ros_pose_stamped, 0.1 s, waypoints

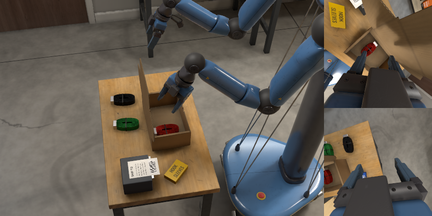R 618 -282 209, 42 0 -91, 0 -100 0, 94. L 570 118 209, 42 0 -91, 68 -66 32, 65. Base. Camera 647 1158 1351, -3 -66 -75, -100 7 -1
right_pose: {position: {x: 0.6183, y: -0.2821, z: 0.2088}, orientation: {x: -0.977, y: 0.000, z: -0.215, w: 0.002}}
right_gripper: {position: 0.0940}
left_pose: {position: {x: 0.5698, y: 0.1185, z: 0.2086}, orientation: {x: 0.889, y: 0.403, z: 0.197, w: 0.091}}
left_gripper: {position: 0.0651}
base: {forward: 0.0000, left: 0.0000, turn_left: 0.000}

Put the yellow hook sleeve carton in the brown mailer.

right_pose: {position: {x: 0.6181, y: -0.2806, z: 0.2103}, orientation: {x: -0.977, y: 0.000, z: -0.215, w: 0.002}}
left_pose: {position: {x: 0.5691, y: 0.1198, z: 0.2084}, orientation: {x: 0.888, y: 0.406, z: 0.194, w: 0.088}}
base: {forward: 0.0061, left: -0.0229, turn_left: 0.038}
